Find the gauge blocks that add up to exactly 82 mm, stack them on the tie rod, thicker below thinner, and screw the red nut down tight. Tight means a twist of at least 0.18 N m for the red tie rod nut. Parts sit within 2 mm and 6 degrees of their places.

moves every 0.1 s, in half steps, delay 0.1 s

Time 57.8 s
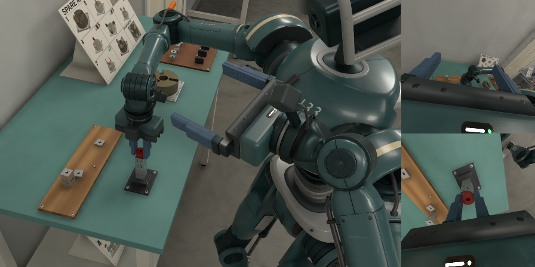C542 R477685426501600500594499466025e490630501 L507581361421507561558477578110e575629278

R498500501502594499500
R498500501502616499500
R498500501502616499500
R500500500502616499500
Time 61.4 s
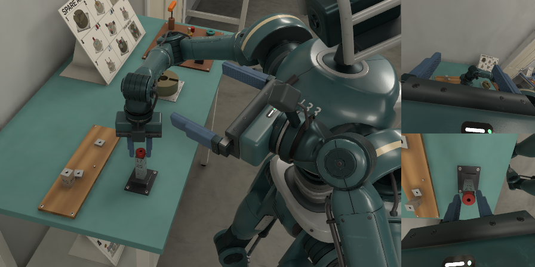C542 R477685426500600500600500507033e493646498 L507581361421507561558477578110e575629278

R500500500500456500500
R500500500500416500500
R500500500500396500500
R500500500500392500500e496482505
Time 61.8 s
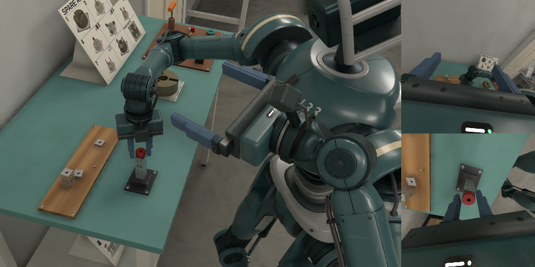C542 R477685426500600500596500528033e492645499 L507581361421507561558477578110e575629278

R500500500499390498500
R500500500497392499500
R500500500498392501500
R500500500498392501500
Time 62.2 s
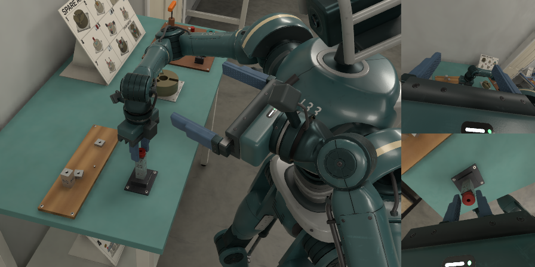C542 R477685426501600500540500592033e492642499 L507581361421507561558477578110e575629278

R500500500500390500500
R500500500500392500500
R500500500498392501500
R500500500498392501500
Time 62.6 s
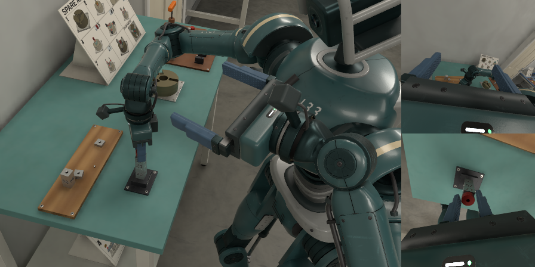C542 R477685426501600500463500593033e491640500 L507581361421507561558477578110e575629278

R500500500498392501500
R500500500500392500500e496484500
R500500500500392500500
R500500500498392501500
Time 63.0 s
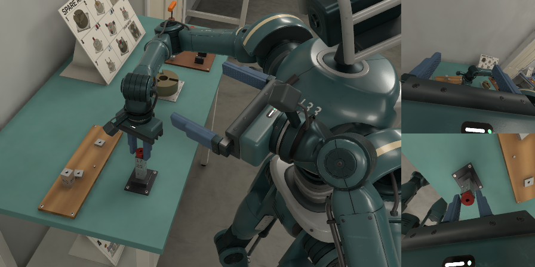C542 R477685426500600500412500548033e491638500 L507581361421507561558477578110e575629278

R500500500497390499500
R500500500500392500500
R500500500500390500500
R500500500498390501500
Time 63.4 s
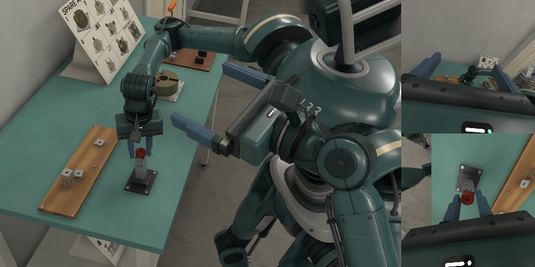C542 R477685426501600500404500472033e490636500 L507581361421507561558477578110e575629278

R500500500498392501500
R500500500500390500500
R500500500500392500500
R500500500500392500500e498486504
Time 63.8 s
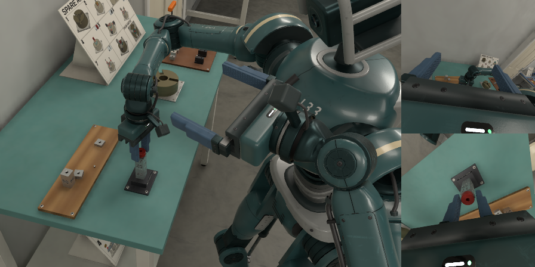C542 R477685426500600500461500408033e490634501 L507581361421507561558477578110e575629278

R500500500498392501500
R500498500498390501500
R500500500500390500500
R500500500500398500500
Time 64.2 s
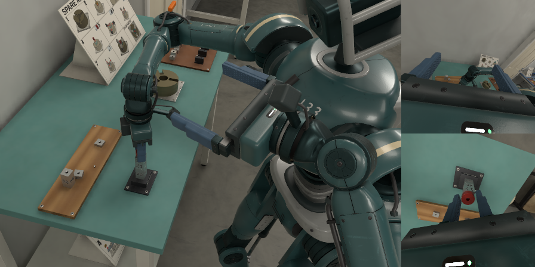C542 R477685426500600500537500407033e490632501 L507581361421507561558477578110e575629278

R500500500500434500500
R500500500
R500500500500496500500
R500500500500500500477
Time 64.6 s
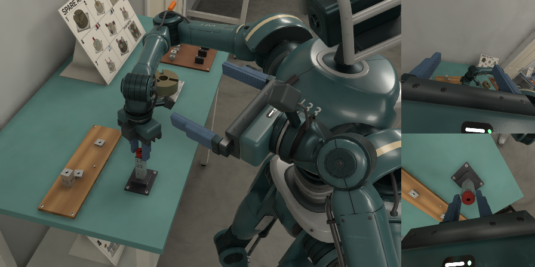C542 R477685426500600500576500435033e490631501 L507581361421507561558477578110e575629278

hold
hold
hold
hold
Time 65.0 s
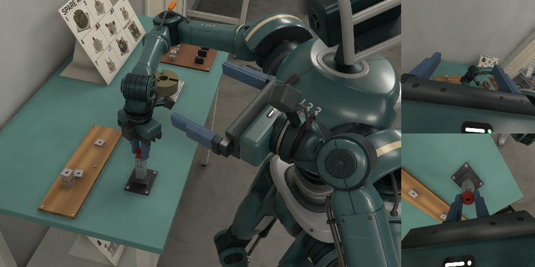C542 R477685426500600500576500436025e490631501 L507581361421507561558477578110e575629278

hold
R498500501500546500500
R498500501500592500500
R500500500502614499500
R500500500502612499500
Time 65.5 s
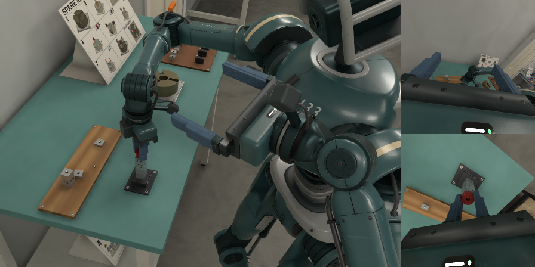C542 R477685426500600500552499415025e490632501 L507581361421507561558477578110e575629278

R500500500502612499500
R500500500502614499500
R500500500502616499500e500502500
R500500500502614499500
